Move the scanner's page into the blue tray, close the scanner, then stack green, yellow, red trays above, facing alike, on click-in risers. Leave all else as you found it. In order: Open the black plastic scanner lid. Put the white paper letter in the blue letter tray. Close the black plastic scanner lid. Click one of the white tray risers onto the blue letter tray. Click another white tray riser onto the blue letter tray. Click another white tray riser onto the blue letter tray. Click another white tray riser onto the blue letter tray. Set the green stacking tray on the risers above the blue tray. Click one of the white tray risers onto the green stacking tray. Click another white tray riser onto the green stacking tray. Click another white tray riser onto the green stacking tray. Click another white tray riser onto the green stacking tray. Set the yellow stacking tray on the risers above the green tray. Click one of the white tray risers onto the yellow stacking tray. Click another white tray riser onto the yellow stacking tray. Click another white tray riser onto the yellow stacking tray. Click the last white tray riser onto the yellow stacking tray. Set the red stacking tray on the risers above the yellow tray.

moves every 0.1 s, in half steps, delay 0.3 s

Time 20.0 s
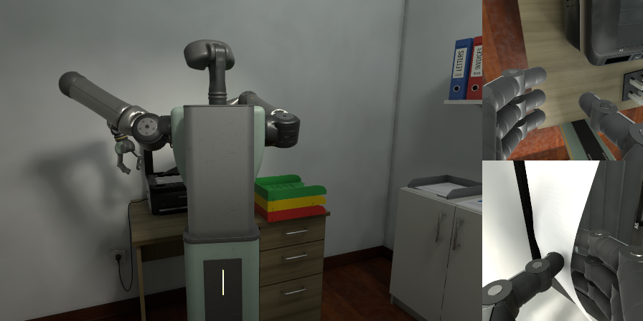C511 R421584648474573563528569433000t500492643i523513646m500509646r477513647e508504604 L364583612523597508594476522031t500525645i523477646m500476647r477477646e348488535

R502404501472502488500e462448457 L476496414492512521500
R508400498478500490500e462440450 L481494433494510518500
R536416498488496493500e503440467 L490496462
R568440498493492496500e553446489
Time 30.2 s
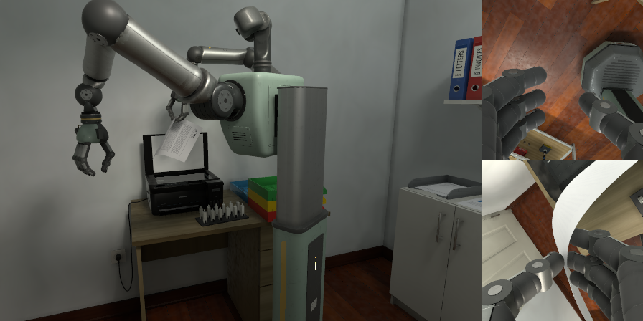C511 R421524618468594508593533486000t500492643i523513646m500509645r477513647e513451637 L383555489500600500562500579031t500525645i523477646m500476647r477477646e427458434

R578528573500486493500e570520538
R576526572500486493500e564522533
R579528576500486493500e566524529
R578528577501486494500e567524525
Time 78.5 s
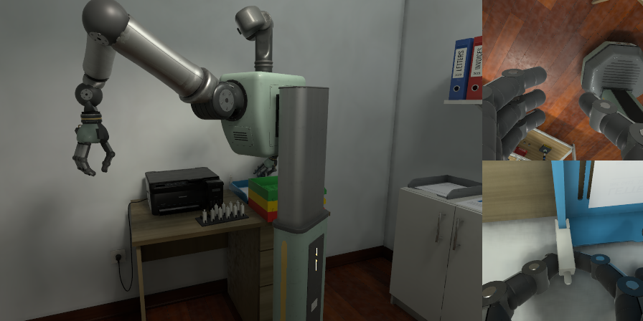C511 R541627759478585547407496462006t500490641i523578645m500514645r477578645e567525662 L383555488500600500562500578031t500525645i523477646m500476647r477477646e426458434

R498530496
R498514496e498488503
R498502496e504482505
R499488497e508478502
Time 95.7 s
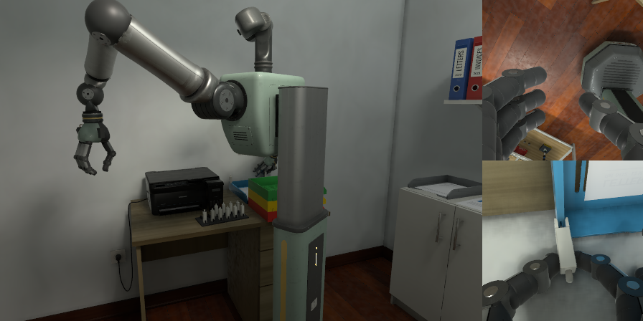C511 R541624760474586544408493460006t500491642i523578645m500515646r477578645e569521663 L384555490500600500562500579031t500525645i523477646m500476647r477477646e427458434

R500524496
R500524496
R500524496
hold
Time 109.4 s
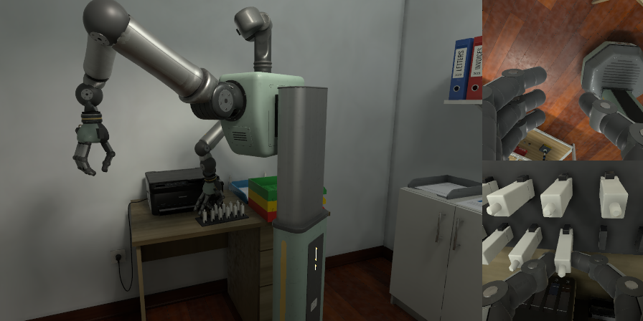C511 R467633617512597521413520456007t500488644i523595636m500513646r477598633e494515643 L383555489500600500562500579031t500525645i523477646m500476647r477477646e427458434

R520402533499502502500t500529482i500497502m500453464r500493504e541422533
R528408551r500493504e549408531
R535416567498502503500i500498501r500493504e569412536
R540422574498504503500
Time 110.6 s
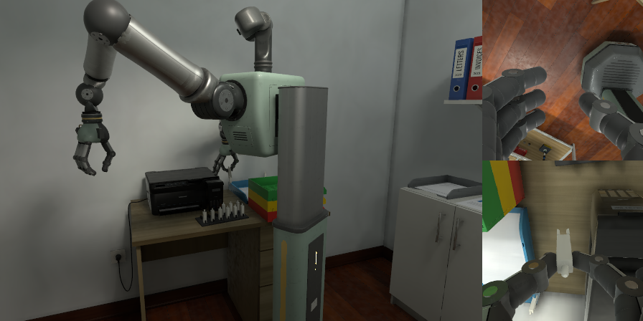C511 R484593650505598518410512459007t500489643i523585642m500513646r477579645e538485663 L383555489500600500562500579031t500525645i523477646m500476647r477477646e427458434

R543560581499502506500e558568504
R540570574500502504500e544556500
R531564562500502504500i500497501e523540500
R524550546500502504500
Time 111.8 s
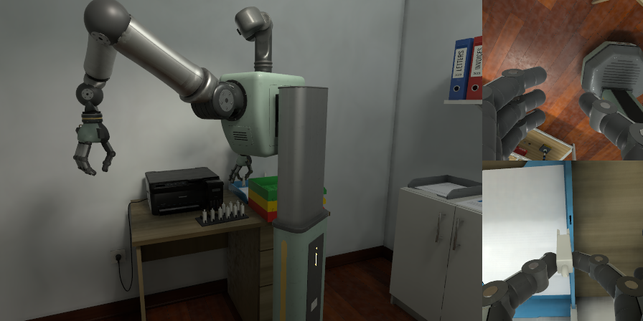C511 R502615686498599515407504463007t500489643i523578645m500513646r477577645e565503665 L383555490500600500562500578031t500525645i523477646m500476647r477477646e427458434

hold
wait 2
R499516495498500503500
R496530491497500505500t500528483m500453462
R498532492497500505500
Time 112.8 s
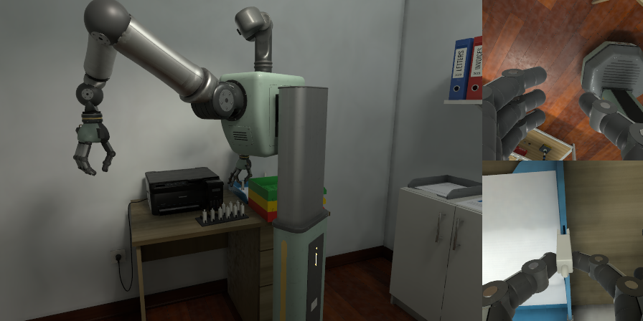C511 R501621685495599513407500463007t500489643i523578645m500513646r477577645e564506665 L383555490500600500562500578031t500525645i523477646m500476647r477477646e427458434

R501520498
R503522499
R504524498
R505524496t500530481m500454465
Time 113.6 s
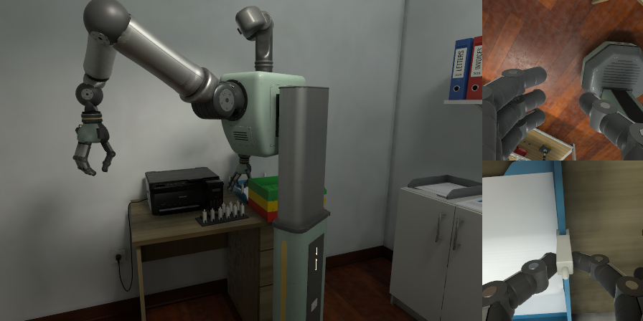C511 R501626684494599514407500463006t500489643i523578645m500513645r477577645e562509666 L384555489500600500562500578031t500525645i523477646m500476647r477477646e426458434

R502510497t500523488m500462477
R499502497t500508497m500485495
R497502498t500500499m500499500
R499498497t500500499m500501500
R502476497t500500499e502484501
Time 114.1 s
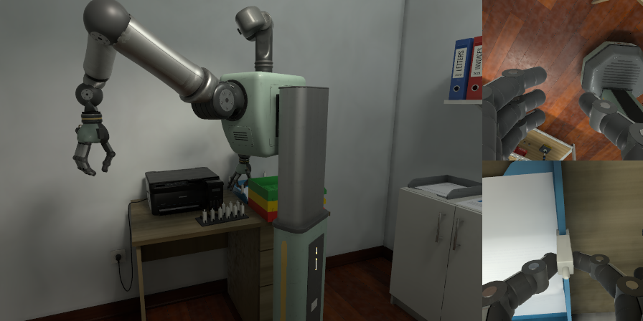C511 R501626684494599514407500463006t500489642i523578645m500513645r477577645e562509666 L383555489500600500562500578031t500525645i523477646m500476647r477477646e426458434

R499448495
R490426478501500498500t500499499m500502499
R481416457t500493501i500508496m500505500r500508496
R472414440502498497500t500490502i500514493m500507500r500515492
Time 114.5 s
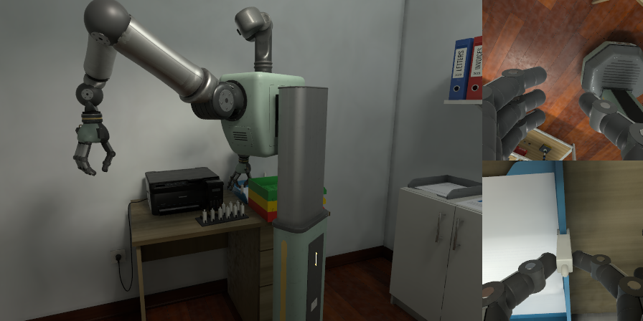C511 R500626684495599513407500463011t500487643i523578645m500515646r477577645e562508666 L383555490500600500562500579031t500525645i523477646m500476647r477477646e427458434

R469420434503498495500t500492502i500514492m500505500r500517491e468464503
R463440425501498494500i500513491m500502500r500515490e447468504
R459464416501498494500i500512491r500511492e429480503
R454484404501498494500r500508493e412488500
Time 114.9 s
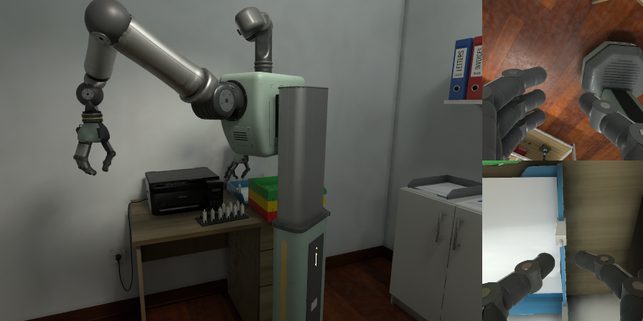C511 R496608676496599514407501462020t500482643i523585642m500520646r477584642e563501666 L384555489500600500562500579031t500525645i523477646m500476647r477477646e427458434

R451496402501498494500t500499501i500506495
R451504402501496494500r500502498e388488486
R453512398501496494500r500504496e378484475
R456522405503498495500r500504496e377498465
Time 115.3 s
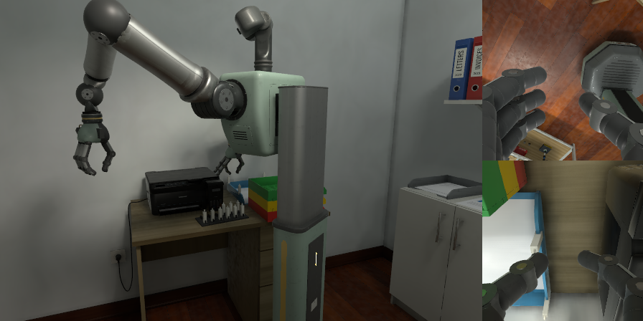C511 R487599658500599515408506461027t500478644i523600631m500522646r477601631e550496666 L383555490500600500562500579031t500525645i523477646m500476647r477477646e426458434

R456532408503498495500
R455538409501498494500r500504496e385516452
R455542409501498494500r500504496e385514440
R455542409502496497500e392524431
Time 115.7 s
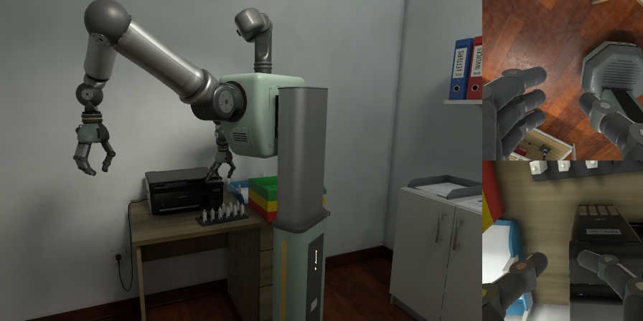C511 R476601637504598518409511459028t500477645i523602629m500522646r477599632e524494661 L383555489500600500562500578031t500525645i523477646m500476647r477477646e427459434

R459542411502496497500e408536431
R458540409500498496500r500504496e414542425
R457538410500498496500
R464536423502498497500
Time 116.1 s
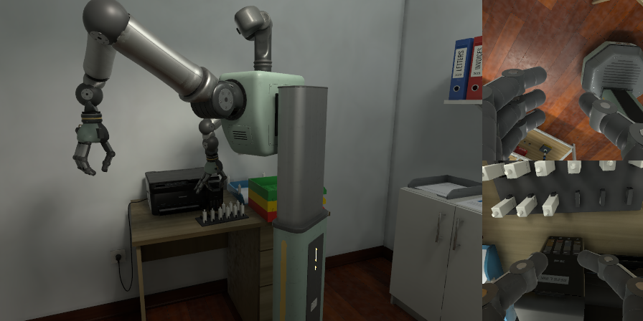C511 R466610618508598520411516458028t500477645i523602629m500522646r477599633e500498648 L383555489500600500562500578031t500525645i523477646m500476647r477477646e426458434

R471526442502498497500r500504496e452520435
R486514469e472506461
R498502492e493496489
hold
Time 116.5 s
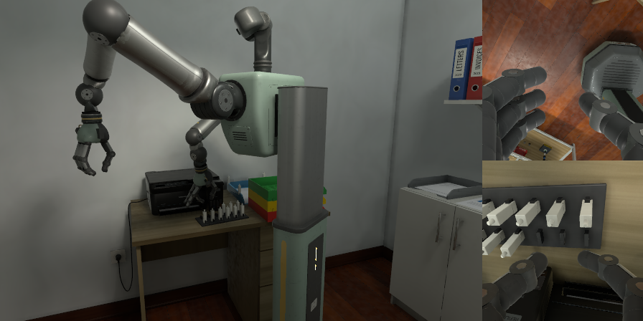C511 R458618601511597521412520457028t500477645i523602629m500522646r477598633e484507632 L383555489500600500562500578031t500525645i523477646m500476647r477477646e427458434

R503498502r500504496
R502502501t500501500
R501518503t500503499m500498500
R500536504t500507498i500498502m500491498r500503498
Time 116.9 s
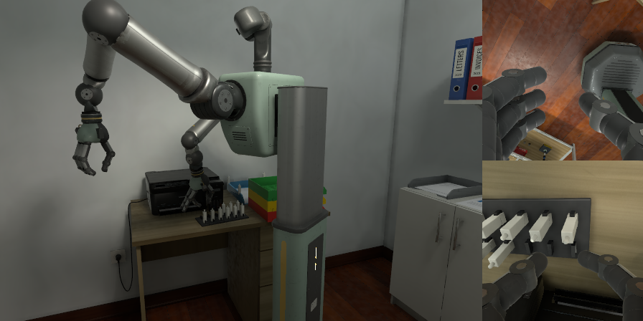C511 R455621595512597522413521456028t500477645i523602629m500522646r477598633e480508627 L383555489500600500562500578031t500525645i523477646m500476647r477477646e427458434

R501542503t500501500i500501500m500500501r500505496
R503540502m500501501r500504496
R504532500r500503497
R506526501
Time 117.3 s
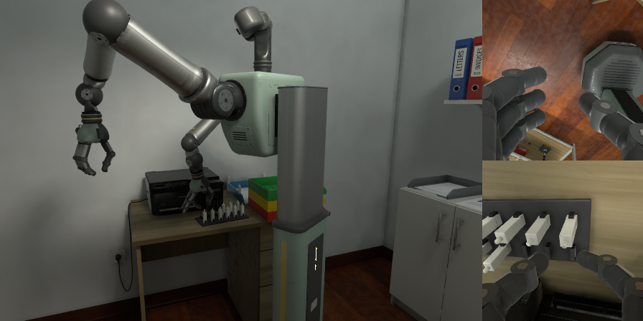C511 R454625596513597522413521456023t500479645i523602629m500519646r477598633e480511626 L383555489500600500562500579031t500525645i523477646m500476647r477477646e427458434

R504516500t500499500r500503498
R502504501
R502498501r500503497
hold
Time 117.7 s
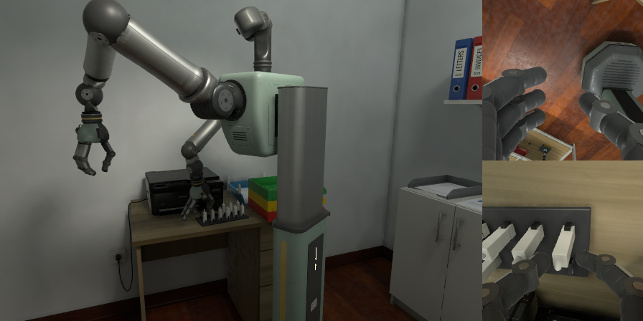C511 R455633596513597522413521456024t500479645i523603629m500520647r477600632e480516625 L383555489500600500562500578031t500525645i523477646m500476647r477477646e427458434

Rr500501499
hold
R503498502
hold
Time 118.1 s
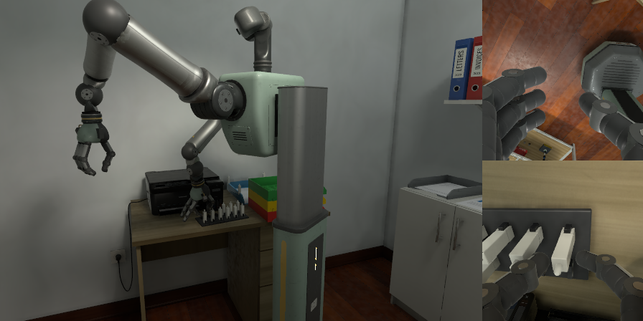C511 R455633596512597522413521456024t500478645i523603629m500520647r477603629e480517624 L383555489500600500562500578031t500525645i523477646m500476647r477477646e427458434

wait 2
Rt500503500m500496500
Rt500505500m500495500
Rm500495500
Rt500505500m500495500
Rt500505500m500495500
Rt500505500m500495500
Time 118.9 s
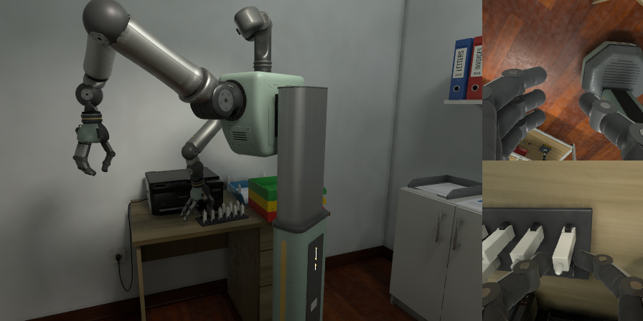C511 R455633596512597522413521456018t500481645i523603629m500517647r477603629e480516625 L383555489500600500562500578031t500525645i523477646m500476647r477477646e427458434

Rt500506498i500499501m500490496r500499501
Rt500518491i500496504m500471484r500495504
Rt500529482i500494505m500457468r500494505
Rt500532479i500494505m500454463r500494505
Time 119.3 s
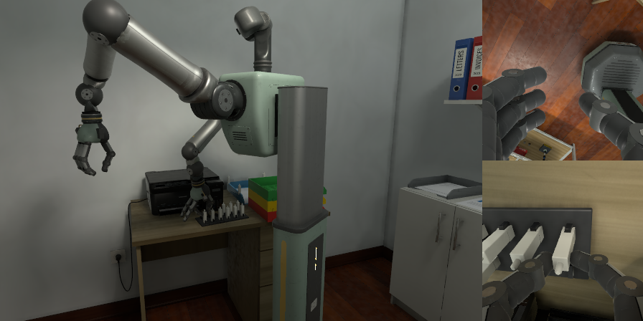C511 R455633596512597522413521456012t500484645i523603629m500514647r477603629e480516625 L383555489500600500562500578031t500525645i523477646m500476647r477477646e427458434

R504484500i500494505m500453464r500494505
R506458501t500530481i500494505r500494505
R509432505i500494505r500493505e504452516
R509410508t500529482i500494504m500453463r500493504e507432520
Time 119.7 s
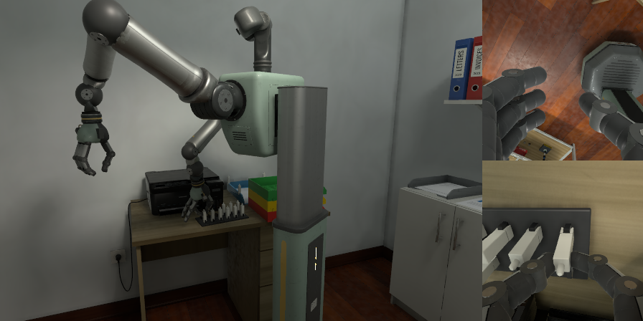C511 R455633596512597522413521456007t500487644i523598633m500512646r477597633e480516625 L383555489500600500562500579031t500525645i523477646m500476647r477477646e427458434

R518402517t500528483m500452462r500494504e510406519
R531402530500502500500i500497502r500494504e527404534
R546420548499502502500i500496502r500493504e547426550
R563450567499502502500r500497502e566452566
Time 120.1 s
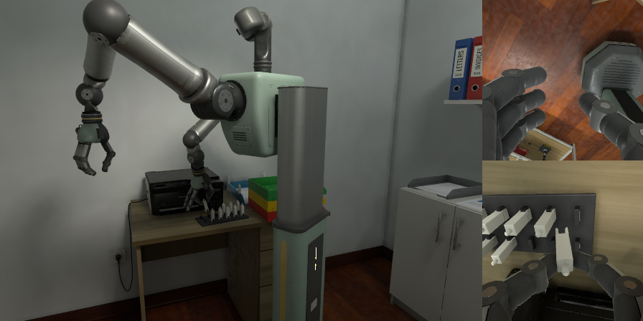C511 R456620597512597522413520456006t500489642i523591639m500513647r477589639e481507628 L383555489500600500562500578031t500525645i523477646m500476647r477477646e427458434

R574466580498502503500
R577474582t500528484i500496502m500452461r500499500
R577474582499502502500i500495502r500500499
R576474581499502502500e603474557
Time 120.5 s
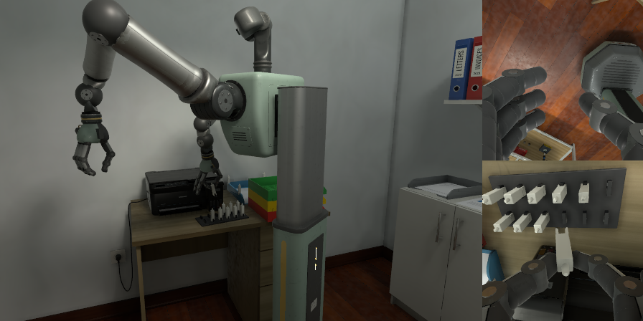C511 R466603609510597521412519457006t500489642i523586642m500513647r477583643e491490639 L383555489500600500562500578031t500525645i523477646m500476647r477477646e427458434

R575474578501502503500i500496502r500497501e612480554
R576474581501502503500i500497502r500495502e624492549
R577474582499502502500
R578474585498502503500
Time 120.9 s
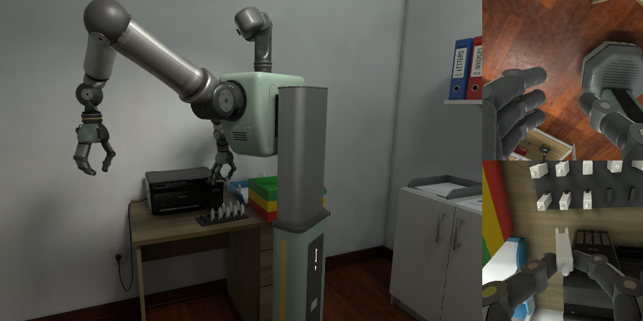C511 R482597626508598519411516458006t500489643i523580644m500513647r477583643e513484654 L383555489500600500562500579031t500525645i523477646m500476647r477477646e427458434

R576476581
R576476581501502503500
R577480582501502503500e636514493
R577490582499502502500
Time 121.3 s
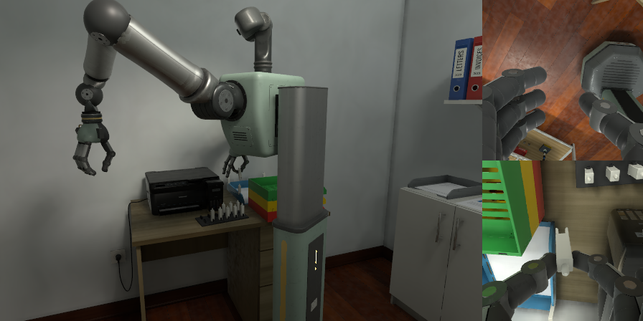C511 R498592644506598518410513459006t500489643i523578645m500513647r477578645e542483663 L383555489500600500562500579031t500525645i523477646m500476647r477477646e427458434

R576498581499502502500
R577506582499502502500e611564472
R575518578501502503500e600566468
R572534574501502503500e576554468
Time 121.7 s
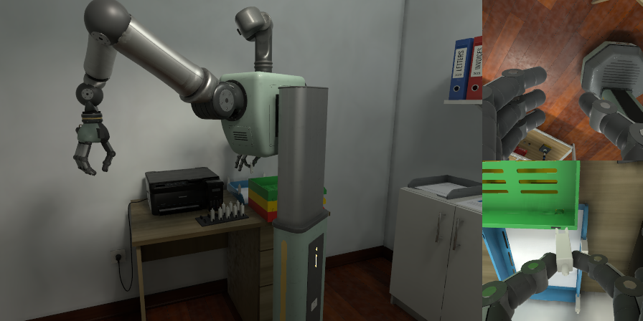C511 R514589661504599517409511460006t500489643i523578646m500513647r477578645e573487663 L384555489500600500562500579031t500525645i523477646m500476647r477477646e427458434

R568544574501502503500e557540470
R566548573499502502500t500527485i500500499m500452460e543528474
R567548571501502503500e534520478
R568548570501500503500e523514484
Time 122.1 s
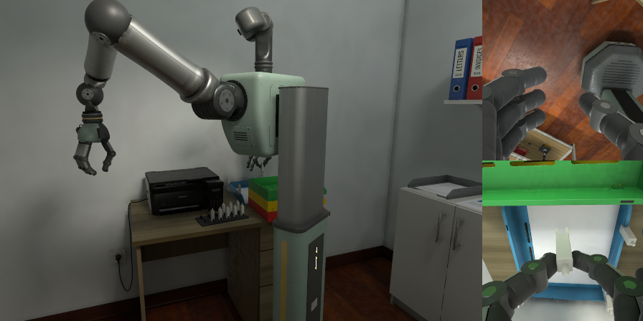C511 R530595678502599516408508461006t500489643i523578646m500513647r477578645e595500656 L384555490500600500562500579031t500525645i523477646m500476647r477477646e427458434

R569548572501500503500e515510490
R567548571500502504500e504506498
R560544565
R550536554501500503500
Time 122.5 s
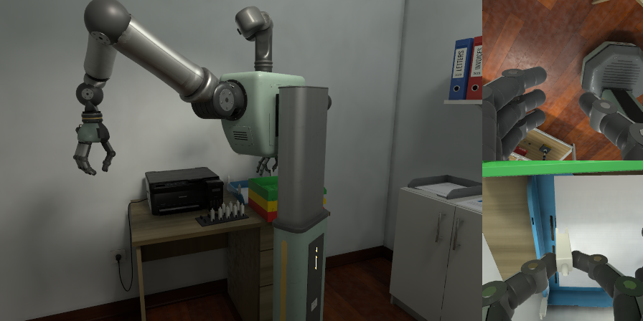C511 R545606694500599515408506462007t500489643i523578645m500513646r477578645e602505651 L383555490500600500562500579031t500525645i523477646m500476647r477477646e426458434

R534524536
hold
R503498499
hold
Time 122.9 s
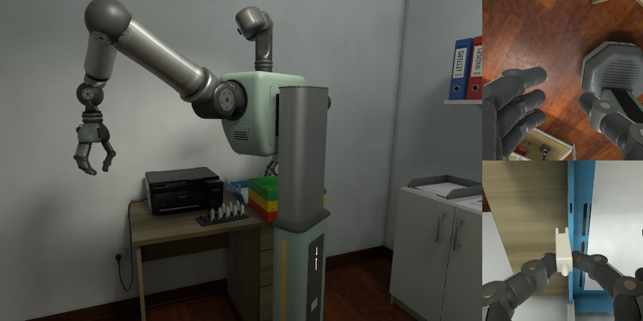C511 R557615708498599514407503463007t500489643i523578645m500513646r477578645e602506651 L384555490500600500562500578031t500525645i523477646m500476647r477477646e426458434

hold
hold
Rm500451459
hold
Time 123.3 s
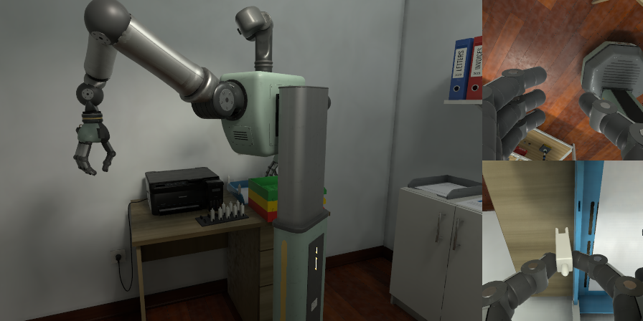C511 R558616709498599514407503463007t500489643i523578645m500513646r477578645e602506651 L384555490500600500562500578031t500525645i523477646m500476647r477477646e426458434

R499496497
R499496497500502500500
hold
R501498498500500500500
hold
R494500487498500503500
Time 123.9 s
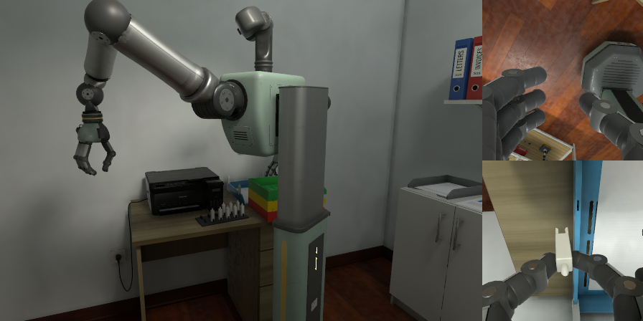C511 R558615708498599514407503464007t500488643i523578645m500512646r477578645e601506651 L384555490500600500562500579031t500525645i523477646m500476647r477477646e426458434

R486502476498502508500
R487502471498504508500
R488500472498504508500
R491500483
hold
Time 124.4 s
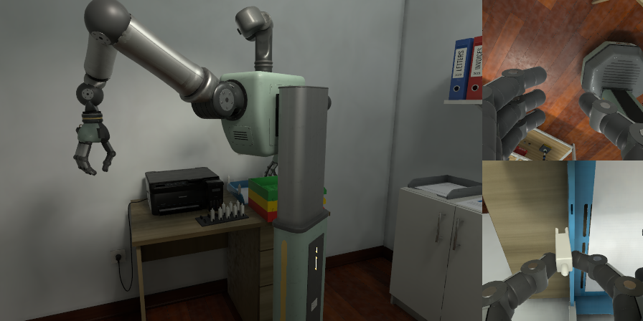C511 R556616707496599513407501464007t500488643i523578645m500512646r477578645e603506651 L384555490500600500562500579031t500525645i523477646m500476647r477477646e426458434

hold
hold
Rt500526486m500451458
hold
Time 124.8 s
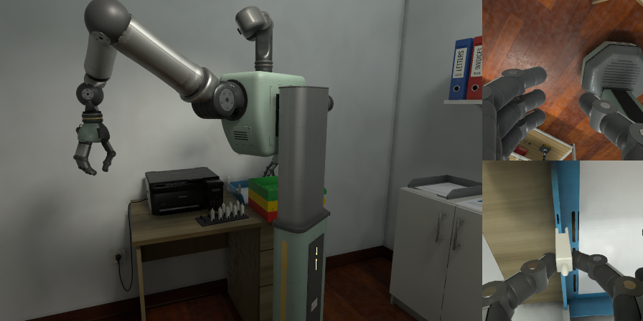C511 R554616703492599512406497466007t500488643i523578645m500512646r477578645e604507649 L384555490500600500562500579031t500525645i523477646m500476647r477477646e426458434

R502498497
R502498497
R502498497
hold
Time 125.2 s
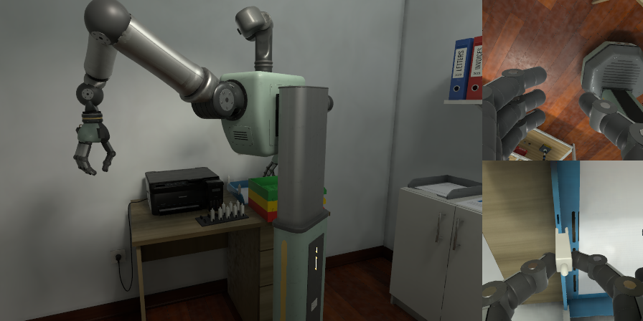C511 R554616703492599512406497466007t500488643i523578645m500512646r477578645e604507649 L384555490500600500562500579031t500525645i523477646m500476647r477477646e426458434

hold
R505514496
R508530493
R506530494
R502522497
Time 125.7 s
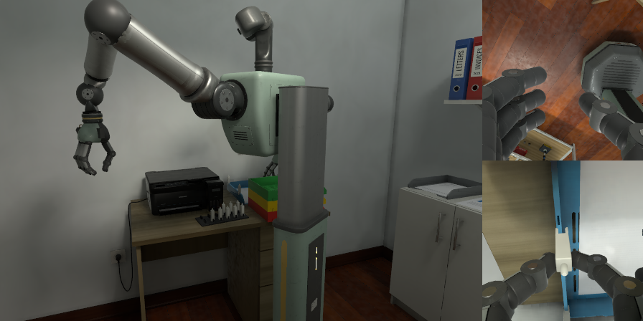C511 R554616703492599512406497466007t500488643i523578645m500512646r477578645e605507649 L384555490500600500562500578031t500525645i523477646m500476647r477477646e426458434

R501518498
R501518498
R499520497
R499520497
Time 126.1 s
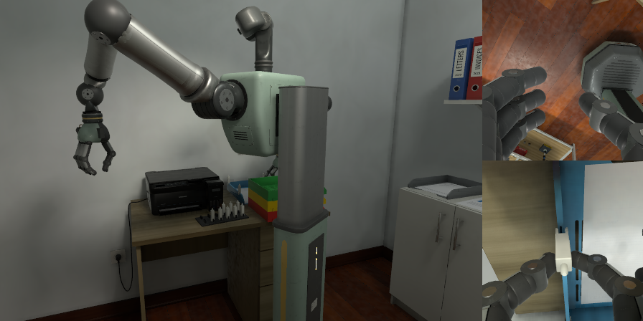C511 R555622702492599512406497466007t500488643i523578645m500512646r477578645e603507651 L384555490500600500562500579031t500525645i523477646m500476647r477477646e426458434

R502520497
R501526494e484506507
Rt500530482m500454464e484506507
R503524495
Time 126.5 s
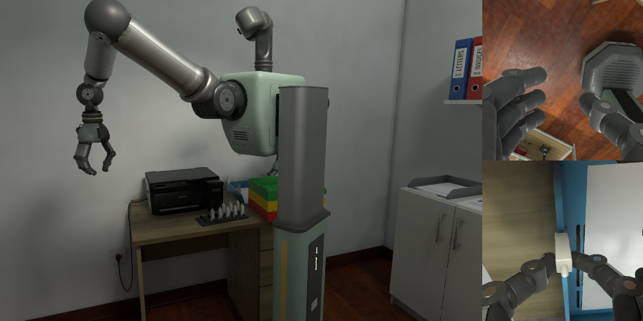C511 R555626702492599512406497466006t500488643i523578645m500512646r477578645e600506652 L384555489500600500562500578031t500525645i523477646m500476647r477477646e426458434

hold
R503524495
Rt500523488m500462476
R500518496t500508497m500485494
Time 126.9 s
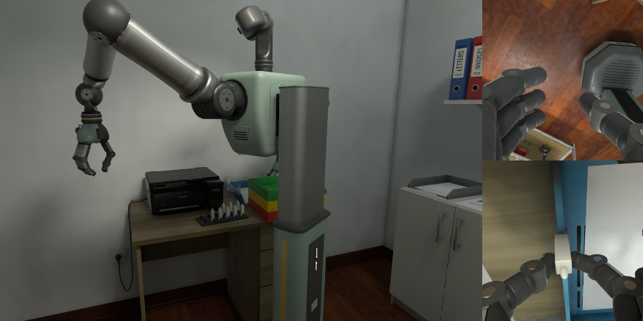C511 R555627702492599513406497466006t500488642i523578645m500512646r477578645e599507653 L383555489500600500562500578031t500525645i523477646m500476647r477477646e426458434

R499514495t500499500m500499500
R497510494m500501500
R497504494
R499498497t500500499
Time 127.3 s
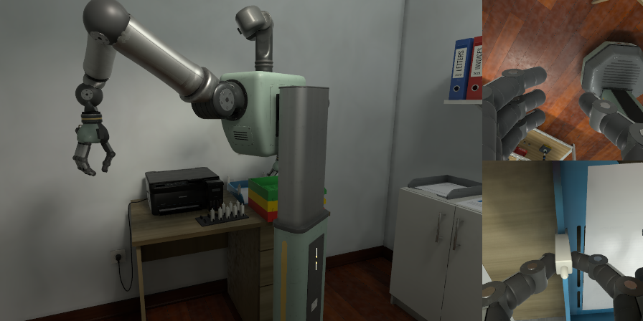C511 R555627702492599513406497466007t500488642i523578645m500512646r477578645e600507653 L383555489500600500562500578031t500525645i523477646m500476647r477477646e426458434

R502492497t500497500i500502499m500502500r500502499
R502470497t500492501i500509496m500507500r500509495
R501446498501498498500t500490502i500513493m500509500r500516491
R493426496499492497500t500493502i500517490m500506500r500516490
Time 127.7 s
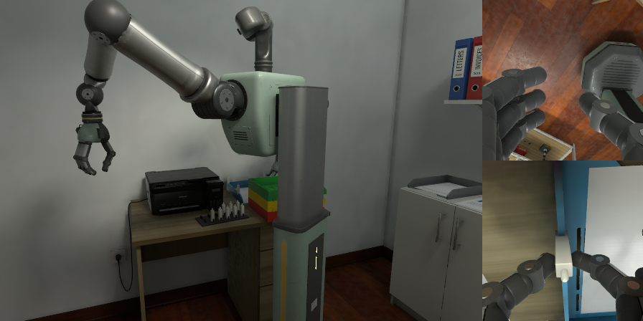C511 R554627702492599512406497466011t500486643i523578645m500514646r477578645e599507653 L383555490500600500562500579031t500525645i523477646m500476647r477477646e426458434

R482414487499484497500i500515490r500511493
R463412476499470497500t500499501i500511492r500508494
R447414467498458496500i500506495r500506496
R439418462497452494500i500504497m500499500r500505496
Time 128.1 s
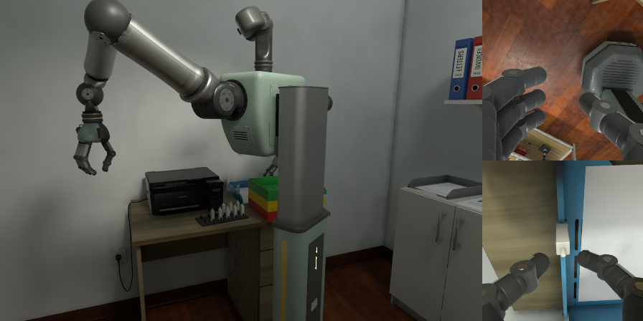C511 R554617701493599512407498463027t500478644i523590638m500522646r477591637e604507649 L384555490500600500562500579031t500525645i523477646m500476647r477477646e426458434

R439422462497450494500r500504497
R436420463497448494500
R442426464499452495500
R459446474498466496500i500501499
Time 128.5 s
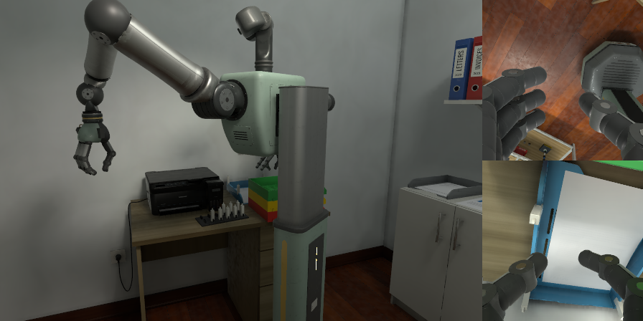C511 R544599695493599509421500439028t500477645i523601630m500522646r477600631e605505649 L384555490500600500562500579031t500525645i523477646m500476647r477477646e426458434

R481474484499484497500
R492488493498492499500i500502498
R492490493498492499500
R491488492500492500500
